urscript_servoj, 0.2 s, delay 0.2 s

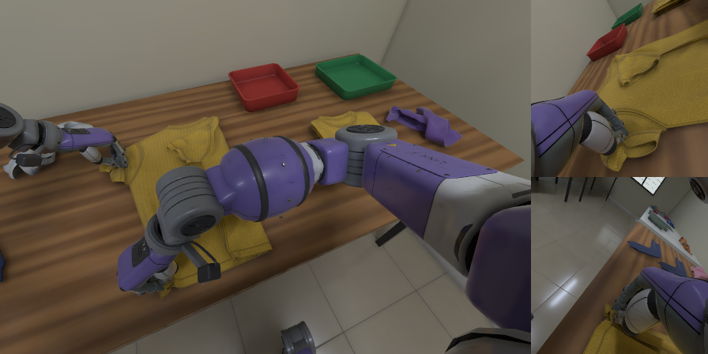R joints 90 21 -84 121 57 -63 7, 318 115 16, 0 0 -100, 0 100 0, 0, tips 15 49 120, 22 57 126, 6 56 126, -13 50 122. L joints 110 39 -92 59 116 -50 -50, 652 200 16, 0 -1 -100, -54 84 -1, 0, tips 17 -53 119, 23 -57 126, 5 -48 123, -12 -48 122. Torso joints 345. Base. Head -23 53. Camera 177 -29 436, 55 -23 -80, -38 -92 0
servoj([1.5789, 0.3661, -1.4583, 2.1204, 1.0022, -1.1039, 0.1166]) # right
rq_move(255) # right
set_thumb([0.015, 0.049, 0.120]) # right
set_index([0.022, 0.057, 0.126]) # right
set_middle([0.006, 0.056, 0.126]) # right
set_ring([-0.013, 0.050, 0.122]) # right
servoj([1.9268, 0.6812, -1.5994, 1.0234, 2.0182, -0.8752, -0.8810]) # left
rq_move(255) # left
set_thumb([0.017, -0.053, 0.119]) # left
set_index([0.023, -0.057, 0.126]) # left
set_middle([0.005, -0.048, 0.123]) # left
set_ring([-0.012, -0.048, 0.122]) # left
set_torso([0.345])
set_base([0.000, 0.000, 0.0000])
set_head([-0.3937, 0.9307])

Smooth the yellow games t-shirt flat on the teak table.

servoj([1.5494, 0.4256, -1.4298, 2.1591, 1.0104, -1.0302, 0.0849]) # right
set_thumb([0.021, 0.078, 0.101]) # right
set_index([0.019, 0.030, 0.112]) # right
set_middle([0.005, 0.043, 0.118]) # right
set_ring([-0.012, 0.050, 0.122]) # right
servoj([1.9791, 0.6798, -1.6035, 1.0548, 1.9838, -0.9302, -0.8440]) # left
set_thumb([0.021, -0.079, 0.101]) # left
set_index([0.019, -0.029, 0.112]) # left
set_middle([0.005, -0.041, 0.119]) # left
set_ring([-0.012, -0.049, 0.122]) # left
set_head([-0.3947, 0.9285])
